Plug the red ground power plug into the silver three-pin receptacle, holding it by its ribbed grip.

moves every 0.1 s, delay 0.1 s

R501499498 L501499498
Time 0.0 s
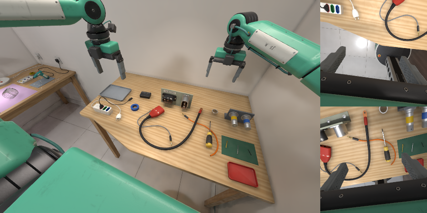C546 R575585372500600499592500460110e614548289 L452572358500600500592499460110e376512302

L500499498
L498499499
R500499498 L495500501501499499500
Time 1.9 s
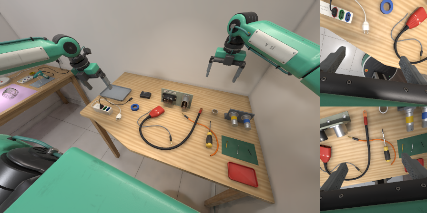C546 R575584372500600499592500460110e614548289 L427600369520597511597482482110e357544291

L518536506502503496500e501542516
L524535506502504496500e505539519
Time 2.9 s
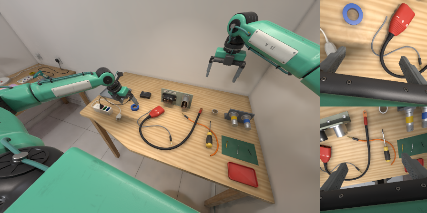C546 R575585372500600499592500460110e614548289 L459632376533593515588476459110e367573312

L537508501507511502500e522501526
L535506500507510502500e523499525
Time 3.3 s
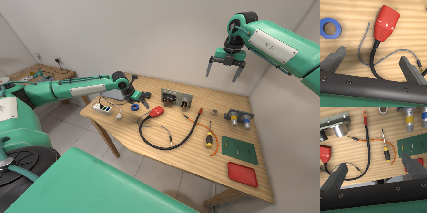C546 R574585372500600499592500460110e614548289 L475636377533593518581482444110e375574323

L524501500506509503500e520492519
L521500500506508503500e519492517
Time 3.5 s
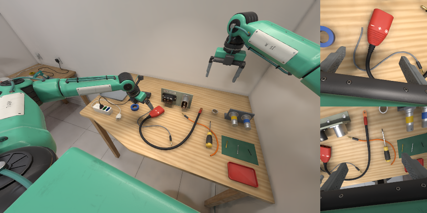C546 R574585371500600499592500460110e614548289 L481637377532593520577487438110e380573327

L518499500506507503500e517491515
L514500499505506503500e514492512
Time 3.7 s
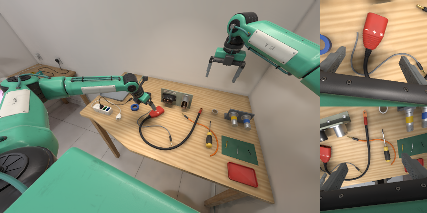C546 R574585371500600499592500460110e614548289 L485638377531593522574491433110e383571330

L511499500504505502500e512491510
L509498500503504502500e512493509
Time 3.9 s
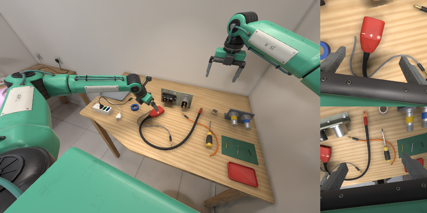C546 R574585371500600499592500460110e614548289 L488638377530592524571496429110e386569333

L506498500503503502500e510496507
L504499499e507497505
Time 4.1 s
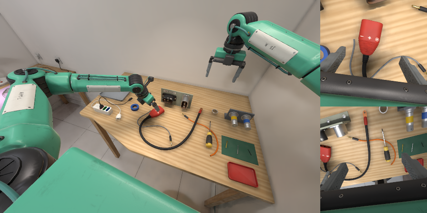C546 R574585371500600499592500460110e614548289 L490638378529592525568498427110e388567334

hold
hold
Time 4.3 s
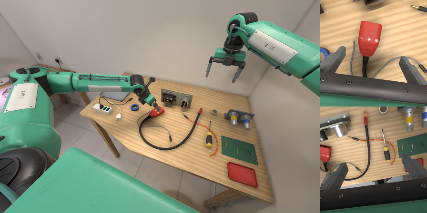C546 R574585371500600499592500460110e614548289 L491638378529592526567500426110e389566335

hold
hold
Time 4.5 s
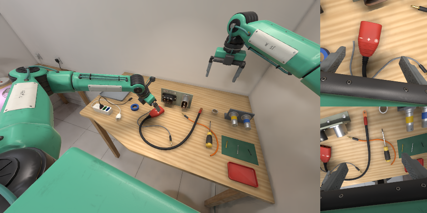C546 R574584371500600499592500460110e614548289 L491637378529592526568500426110e389566335

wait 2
L501498498
L501497497
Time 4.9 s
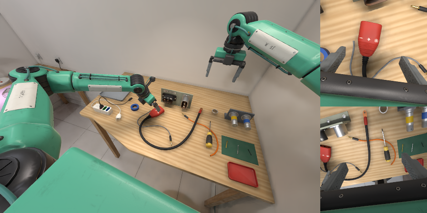C546 R574584371500600499592500460110e614548289 L491638378529592526568500426110e389566335

hold
hold
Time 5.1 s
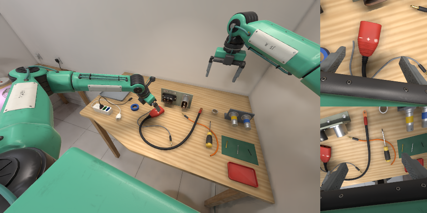C546 R574584371500600499592500460110e614548289 L491637377529592526568500426110e389566335

hold
L501506501499500501470
L500514505498501503500
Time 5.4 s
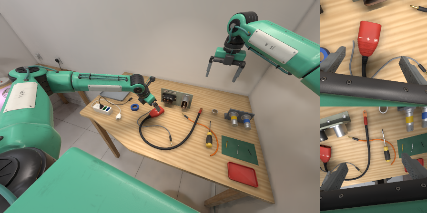C546 R574584371500600499592500460110e614548289 L491637377529592526568500426110e389566335

L500525508496501505500
L500532509495500506500
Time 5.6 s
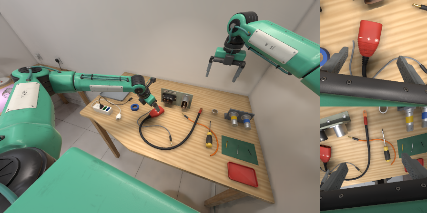C546 R574584372500600499592500460110e614548289 L491640379527593524567500426089e390567336

L500536507495500506500
L500534505496501505500
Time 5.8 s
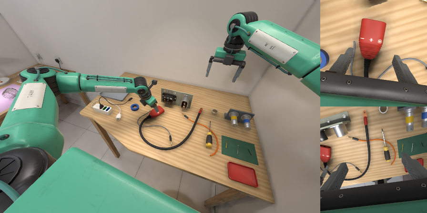C546 R574584372500600499592500460110e614548289 L491647381523595521567500426080e394569339

L500530503e516510508
L501525502
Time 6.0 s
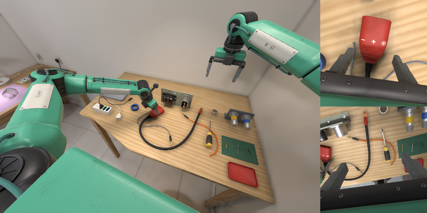C546 R574584371500600499592500460110e614548288 L491655382520596517567500425080e398572340

L501519501
L501516499501499500488
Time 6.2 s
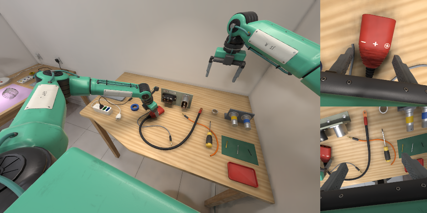C546 R574584371500600499592500460110e614548289 L491661383519597517566500425080e400573341

L501510499
L501505499500500500500
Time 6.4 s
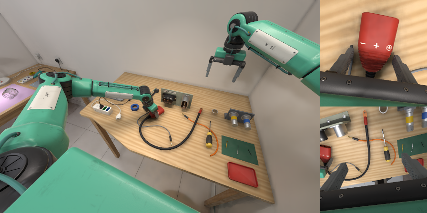C546 R574584371500600499592500460110e614548289 L491664383519597517567500426070e401575342

L500502499
hold
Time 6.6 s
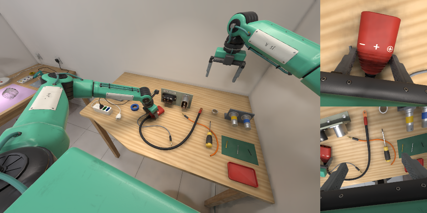C546 R574584371500600499592500460110e614548289 L491666383519597517567500426068e401576342

hold
L500499499500500500460
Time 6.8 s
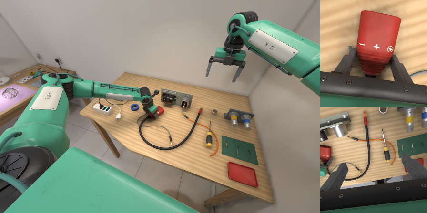C546 R574584371500600499592500460110e614548289 L491666383519597517567500426068e401576342

L501499499500500500460
L501499499500500500460
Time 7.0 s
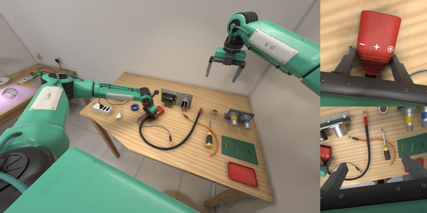C546 R574584371500600499592500460110e614548289 L491666383519597517567500426068e401576342

L501499499500500500490
L500499499500500500490
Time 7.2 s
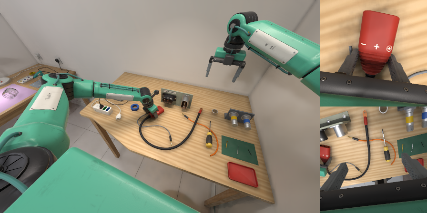C546 R574584371500600499592500460110e614548289 L491666383519597517567500426057e401576342

L500499498500500500490
L500499498501500500490
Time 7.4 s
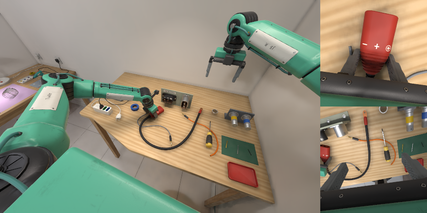C546 R574584371500600499592500460110e614548289 L491667383519597517567500426053e401576342

L500498499501500500490
L500498499500500500490
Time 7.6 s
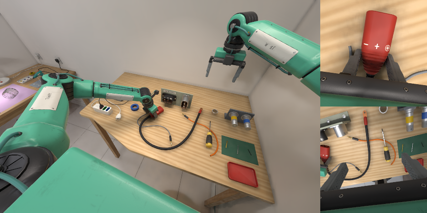C546 R574584371500600499592500460110e614548289 L491667383519597517567500426049e401576342

L501498499500500500490
L501498499500500500490
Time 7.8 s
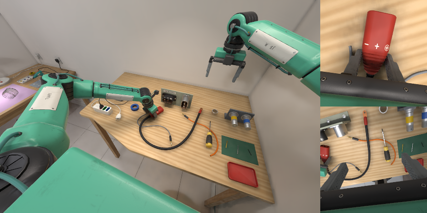C546 R574584371500600499592500460110e614548289 L491667383519597517567500426046e401576342

L501498499500500500490
hold
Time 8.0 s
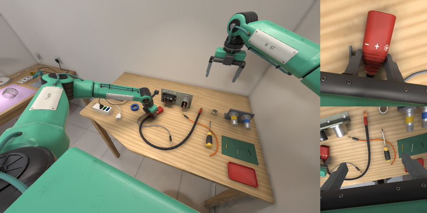C546 R574584371500600499592500460110e614548289 L491667383519597517567500426045e401576342

hold
L501490498500500499500
L502481498498500497500
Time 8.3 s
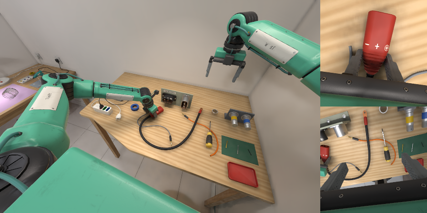C546 R574584371500600499592500460110e614548289 L491667383519597517567500426045e401576342

L506471496495498492500
L509465494492497488500e491491496
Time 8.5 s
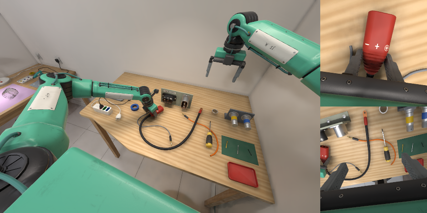C546 R574585371500600499592500460110e614548288 L491663383521596516567498426045e400575341

L512465493490496486500
L516470493489496484500
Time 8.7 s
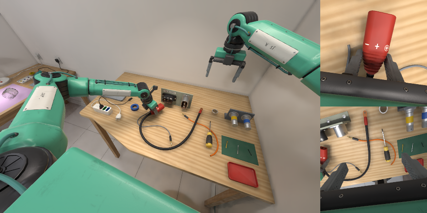C546 R574584371500600499592500460110e614548288 L493657382529595511568488428045e397573340

L518476492489495484500
L520478491489495484500
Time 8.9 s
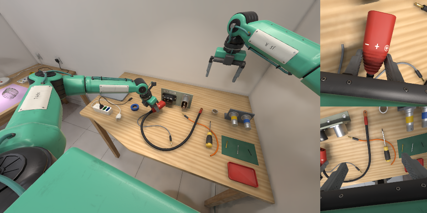C546 R574584371500600499592500460110e614548289 L496650381539592505568475431045e395573339

L522481490489495484500
L523484489489495484500
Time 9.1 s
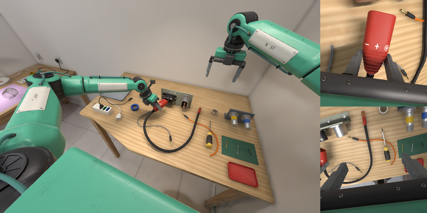C546 R574584371500600499592500460110e614548288 L501646380549587499567462436045e394574338

L524488488489495484500
L525491489489496484500
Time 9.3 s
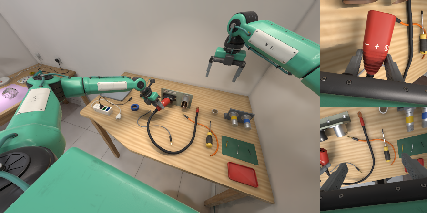C546 R574584371500600499592500460110e614548288 L505643378559581494564449442045e393576337

L527493489489496483500e507518501
L528495489488495483500
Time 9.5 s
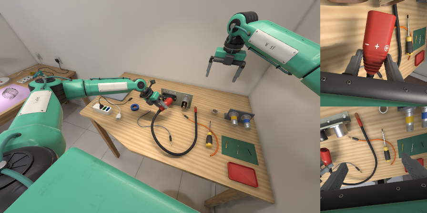C546 R574584371500600499592500460110e614548288 L511642376568573490559438448045e394579337

L528497488488495484500
L527500489489495484500
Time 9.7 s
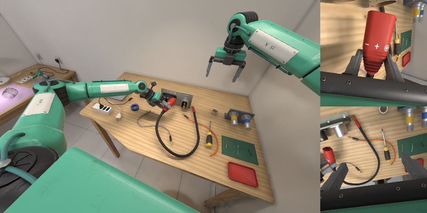C546 R574584371500600499592500460110e614548288 L516641374577563487552427456045e395583337

L526502490489495484500
L525504490489496484500
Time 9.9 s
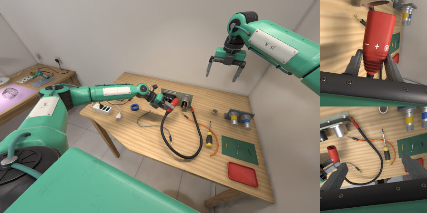C546 R574584371500600499592500460110e614548288 L522641372583553485545419463045e397589336

L524506492489496483500
L523508493488495483500
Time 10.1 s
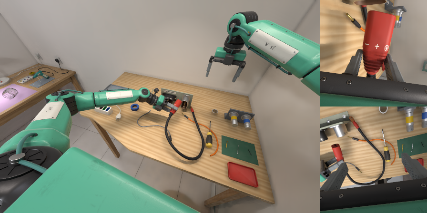C546 R574584371500600499592500460110e614548288 L527642370589542484537411471045e399596335

L521509495488495484500e519553481
L518509497489495484500e522557475
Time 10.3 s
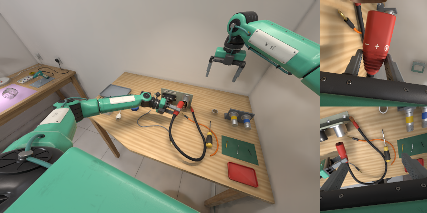C546 R574584371500600499592500460110e614548288 L532644369594529484526406480045e402605333

L513510498489496485500e523553473
L509509500490496487500e523544475
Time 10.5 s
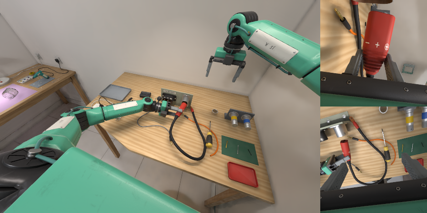C546 R574584371500600499592500460110e614548288 L536647369597518485516402488045e406617327

L506506501493496490500e519533480
L504503501495497493500e515522487
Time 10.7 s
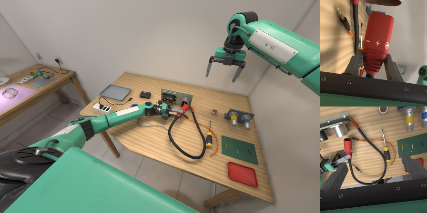C546 R574585371500600499592500460110e614548289 L538649369599507487507400495045e410627322

L501500500497499496500
L501498499
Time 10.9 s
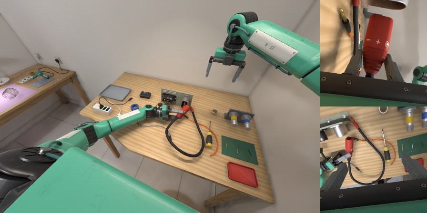C546 R574585371500600499592500460110e614548289 L539651370599501489501400499045e412631319

hold
hold
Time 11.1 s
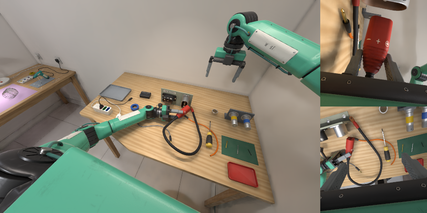C546 R574584371500600499592500460110e614548289 L539651370599500489500400500045e413632318

hold
L500498499499500499500
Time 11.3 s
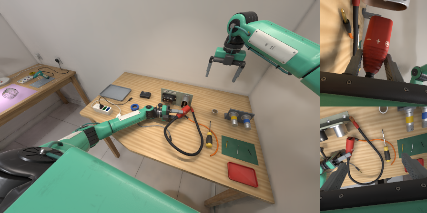C546 R574584371500600499592500460110e614548289 L539651370599500489500400500045e413632318

hold
hold
